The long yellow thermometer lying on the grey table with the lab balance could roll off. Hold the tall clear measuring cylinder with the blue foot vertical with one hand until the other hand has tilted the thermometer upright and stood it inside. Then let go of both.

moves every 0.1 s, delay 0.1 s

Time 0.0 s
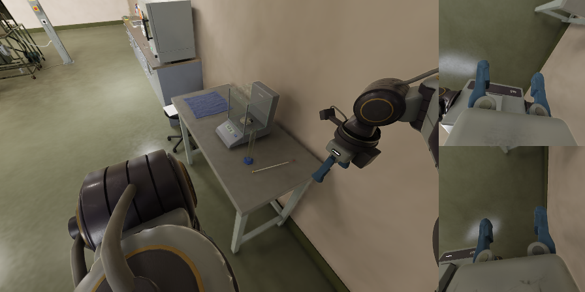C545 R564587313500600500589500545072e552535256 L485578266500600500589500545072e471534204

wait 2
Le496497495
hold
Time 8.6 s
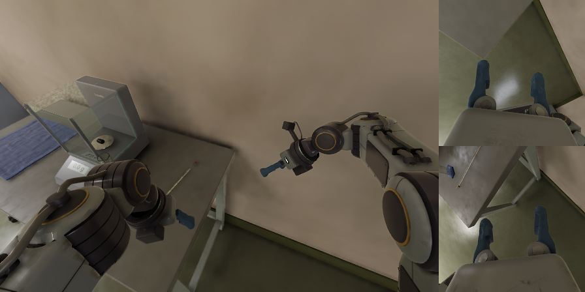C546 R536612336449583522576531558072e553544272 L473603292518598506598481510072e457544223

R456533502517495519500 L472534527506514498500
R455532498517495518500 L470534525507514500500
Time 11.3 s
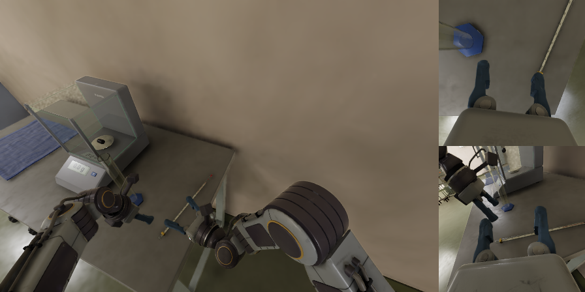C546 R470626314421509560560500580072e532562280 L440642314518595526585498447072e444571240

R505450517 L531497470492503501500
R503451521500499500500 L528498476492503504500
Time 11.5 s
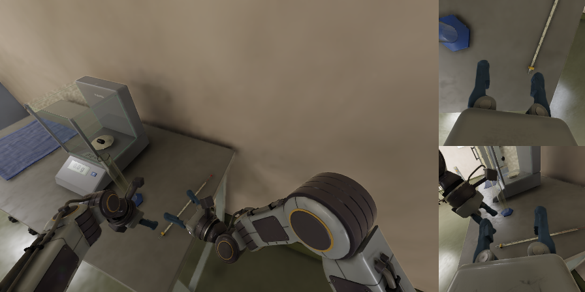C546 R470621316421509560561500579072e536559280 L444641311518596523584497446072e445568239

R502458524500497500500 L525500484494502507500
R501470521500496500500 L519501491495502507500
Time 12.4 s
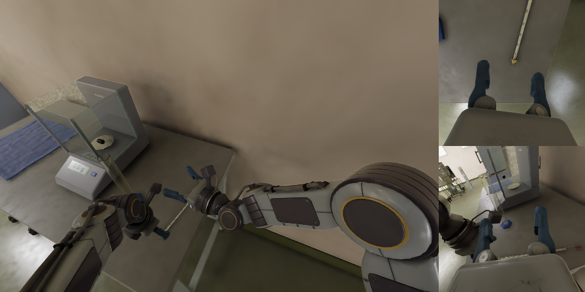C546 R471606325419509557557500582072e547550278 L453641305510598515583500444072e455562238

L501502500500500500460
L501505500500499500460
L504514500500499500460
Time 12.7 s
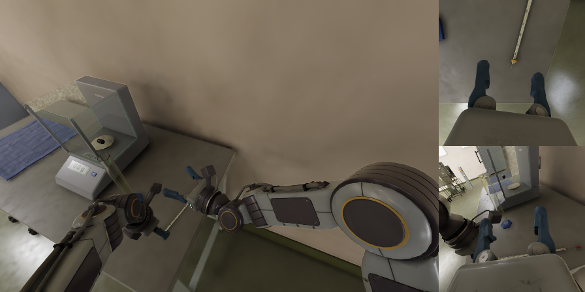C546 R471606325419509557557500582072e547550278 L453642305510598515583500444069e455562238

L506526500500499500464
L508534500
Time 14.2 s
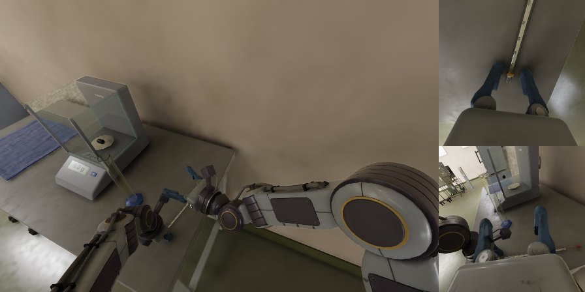C546 R471606324419509557558500582072e547550278 L456655306510598515583500445030e456569242

hold
hold
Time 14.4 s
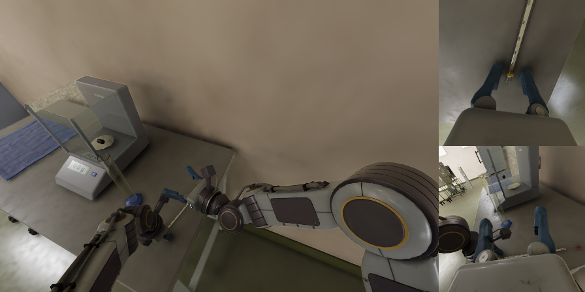C546 R471606325419509557558500582072e547550278 L456655306510598515583500445028e456569242

L501501500
hold
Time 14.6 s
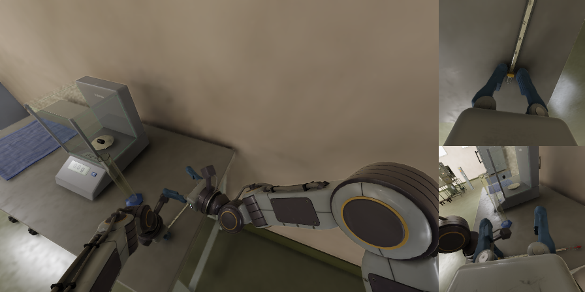C546 R471606324419509557558500582072e548550278 L456656306510598515583500445010e456570242

hold
hold
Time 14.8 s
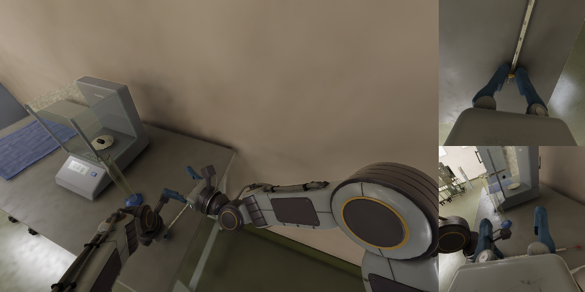C546 R471606325419509557558500582072e547550278 L456656306510598515583500445010e456570242

hold
hold
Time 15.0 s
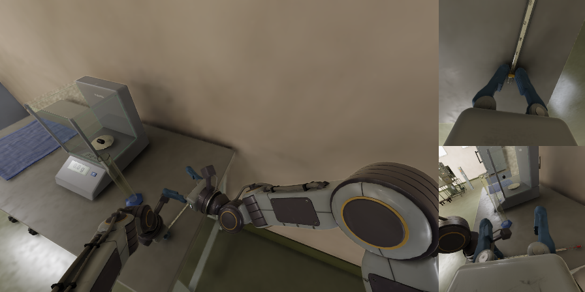C546 R471606324419509557558500582072e548550278 L456656306510598515583500445010e456570242

L500499500
L500496500
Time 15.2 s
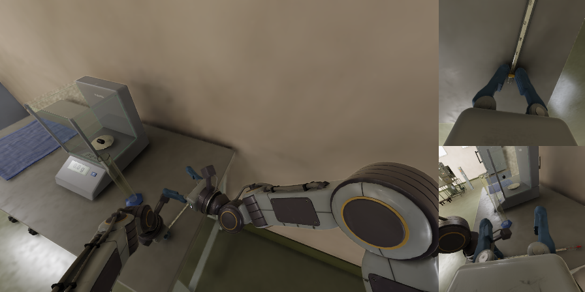C546 R471606324419509557558500582072e548550278 L456656306510598515583500445009e456570242

L500486500
L499474500
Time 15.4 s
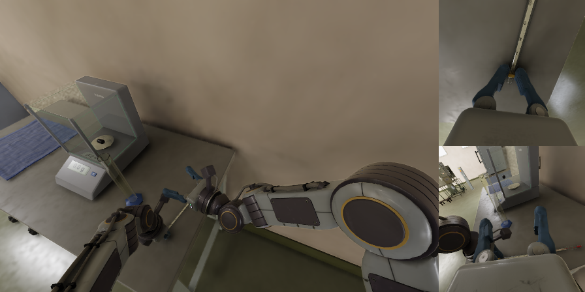C546 R471606324419509557558500582072e547550278 L456654306510598515583500445009e456569242

L497460498
L493449496
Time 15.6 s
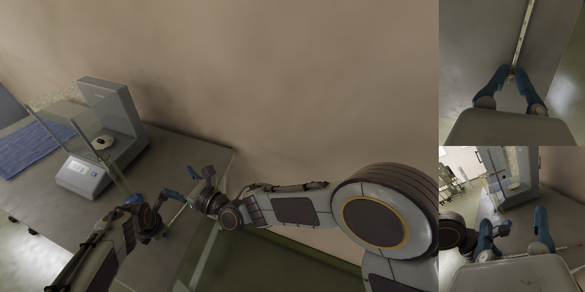C546 R471606324419509557557500582072e547550278 L456651306510598516583500445009e456568241

L487440493
L482435490
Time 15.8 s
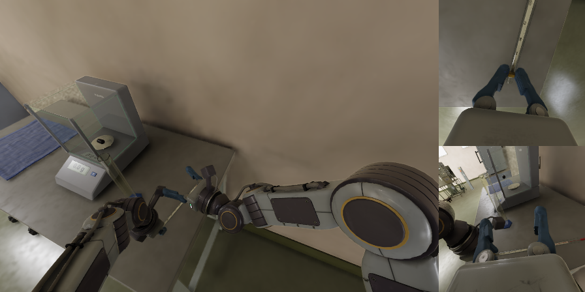C546 R471606324418509557557500582072e547550278 L455642305510598516583501445009e456563239

L478432488
L475430486
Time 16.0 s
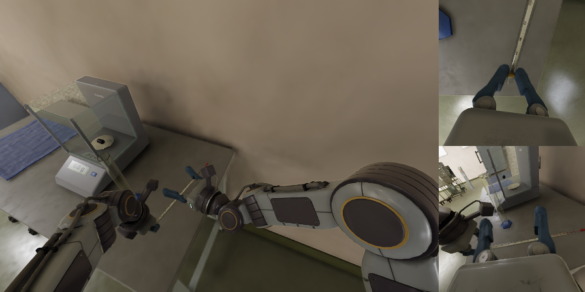C546 R471606324418509557557500582072e547550278 L451629303510598516583500445009e454555233

L474430486
L474429486
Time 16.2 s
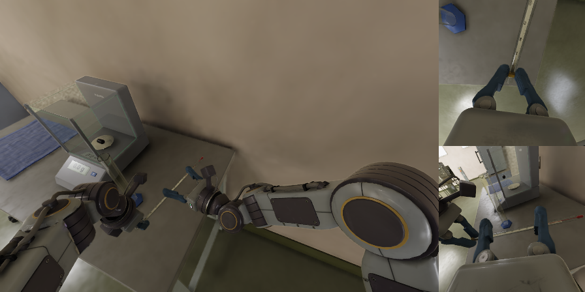C546 R471606324418509557557500582072e547550278 L448621301510598516583500445009e454553231

L475432486
L476436487
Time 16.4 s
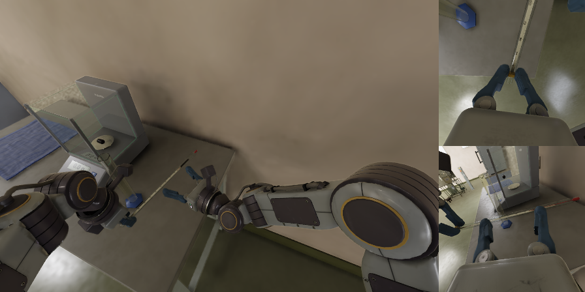C546 R471606324418509557557500582072e547550278 L444610299510598516583500445009e452549227

L480447489
L486462492
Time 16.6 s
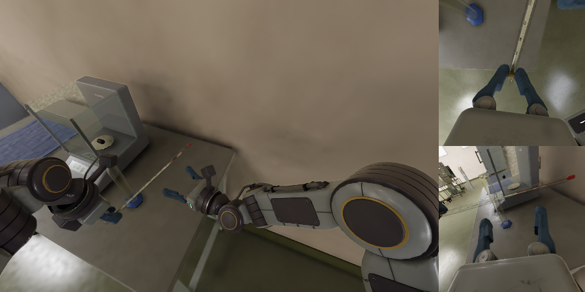C546 R471606324418509557557500582072e548550278 L439597296510598516583500445009e449546222

L492477495
hold
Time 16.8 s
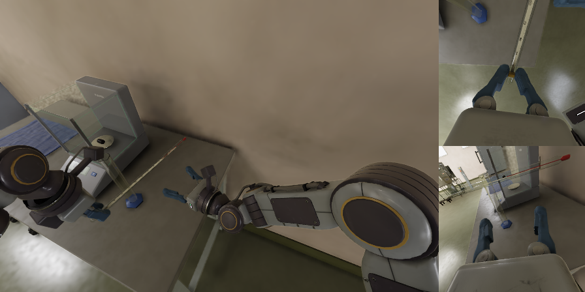C546 R471606324419509557557500582072e548550278 L438593296510598515583500445009e449545222

hold
L499499500
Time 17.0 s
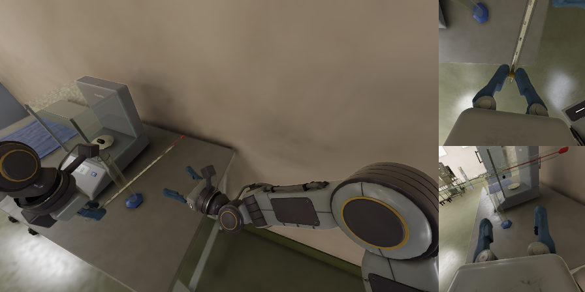C546 R471606324419509557558500582072e547550278 L437592295510598515583500445009e448545221

hold
hold
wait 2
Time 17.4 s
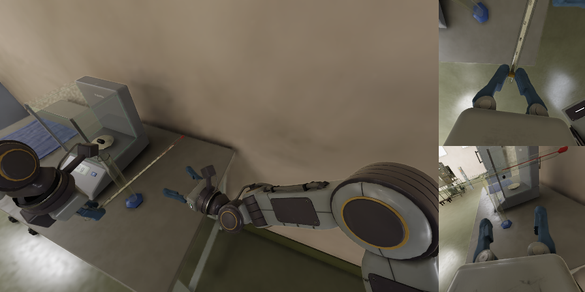C546 R471606324419509557558500582072e547550278 L437592295510598515583500445009e448545221

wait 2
R497500500
R491501500
R479504501
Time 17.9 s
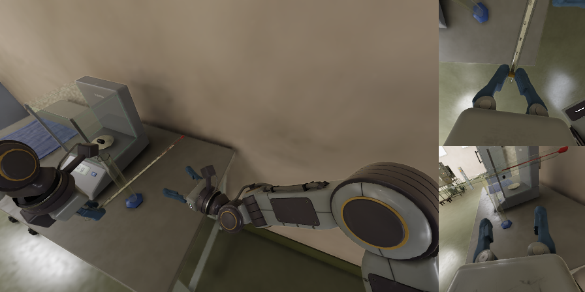C546 R470606324418509557557500582072e547551278 L437592295510598515583500445009e448545221

R466506502
R454508502
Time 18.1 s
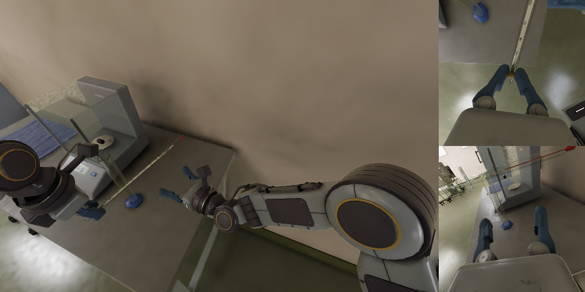C546 R467607325418509557557500582072e546551278 L437592295510598515583500445009e448545221

R447509502
R443509502
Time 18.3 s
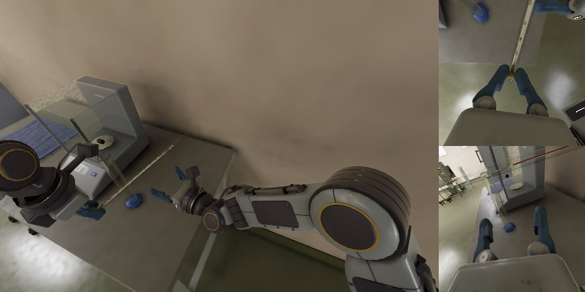C546 R457609325418509557557500582072e539555279 L437592295510598515583500445009e448545221

R443509502
R445509502
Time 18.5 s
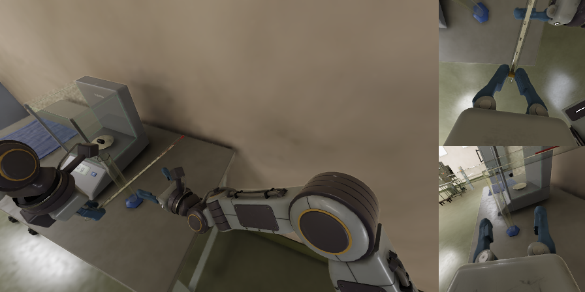C546 R450610326418509557557500582072e537558279 L437592295510598515583500445009e448545221

R450509501
R462507500
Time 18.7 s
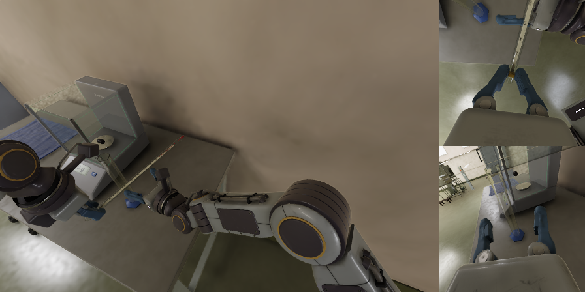C546 R439611326418509557557500582072e528565279 L437592295510598515583500445009e448545221

R475504500
R488502500
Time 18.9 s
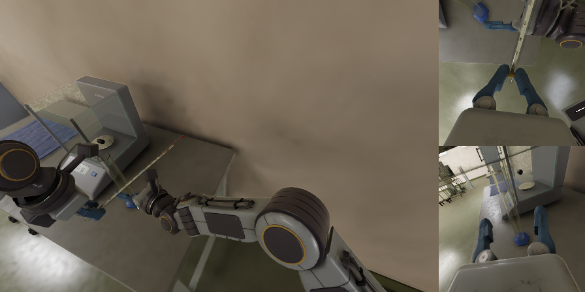C546 R435612326418509557557500582072e526567279 L437592295510598515583500445009e448545221

R495501500
hold
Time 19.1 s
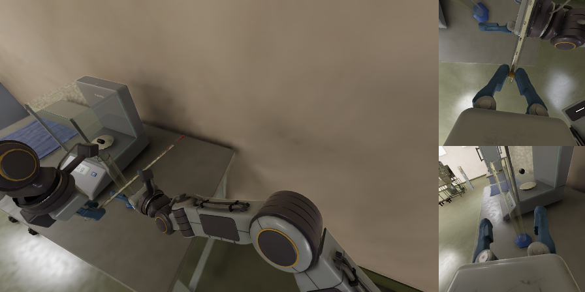C546 R433612326419509557558500582072e524569279 L437592295510598515583500445009e448545221

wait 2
R497500502
R494501504
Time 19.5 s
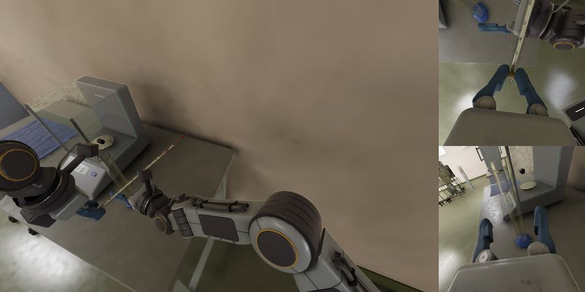C546 R433613326419509557558500582072e524569278 L437592295510598515583500445009e448545221

R485502510
R478502515500500500478
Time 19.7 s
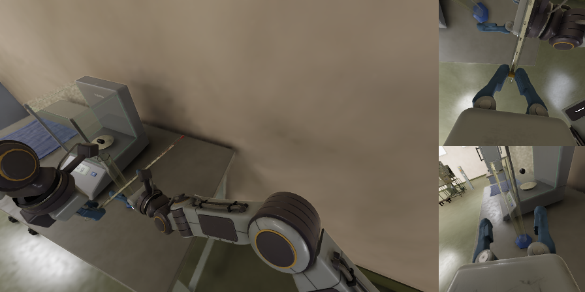C546 R432613327419509557557500582072e524570278 L437592295510598515583500445009e448545221

R472502519
R471503519
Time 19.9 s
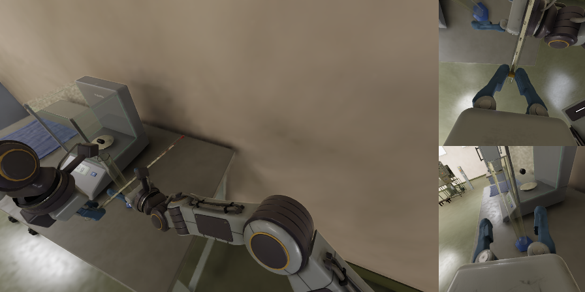C546 R428613330418509557557500582071e520576278 L437592295510598515583500445009e448545221

R474503517
R480502513
